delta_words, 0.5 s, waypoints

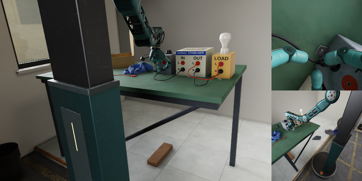R 145 266 1258, 25 90 37, 53 -44 73, 29, tips 0 -24 138, 19 11 137, -19 11 137. Base. Camera 305, -2 30 95, 100 8 0

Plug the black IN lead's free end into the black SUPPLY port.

R left 3 up 14 near 4 tipaway 8 tipright 3 close 3t500504499i500500500m500500500 B500500500
